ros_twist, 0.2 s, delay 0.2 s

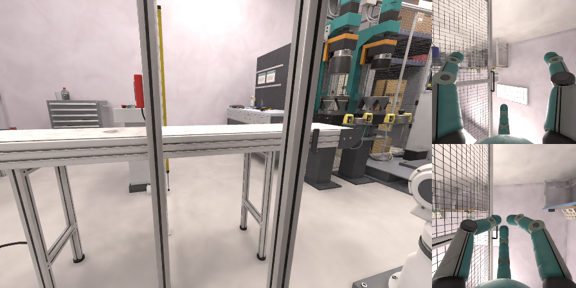R 521 -158 949, 88 0 -47, 23 87 44, 12, tips 0 -14 146, 12 7 147, -12 7 147. L 521 162 949, 80 -37 -47, 15 88 -44, 142, tips 0 82 147, 71 -41 147, -71 -41 147. Base. Camera 159 -897 1014, -10 -97 -24, -99 10 1

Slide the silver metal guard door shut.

right_twist: {linear: {x: 0.000, y: 0.000, z: 0.000}, angular: {x: 0.00, y: 0.00, z: 0.00}}
right_gripper: {position: 0.012}
right_thumb: {thumb_x: 0.000, thumb_y: 0.000, thumb_z: 0.000}
right_index: {index_x: 0.000, index_y: 0.000, index_z: 0.000}
right_middle: {middle_x: 0.000, middle_y: 0.000, middle_z: 0.000}
left_twist: {linear: {x: 0.000, y: 0.000, z: 0.000}, angular: {x: 0.00, y: 0.00, z: 0.00}}
left_gripper: {position: 0.142}
left_thumb: {thumb_x: 0.000, thumb_y: 0.000, thumb_z: 0.000}
left_index: {index_x: 0.000, index_y: 0.000, index_z: 0.000}
left_middle: {middle_x: 0.000, middle_y: 0.000, middle_z: 0.000}
cmd_vel: {linear: {x: 0.217, y: -0.008}, angular: {z: -0.03}}
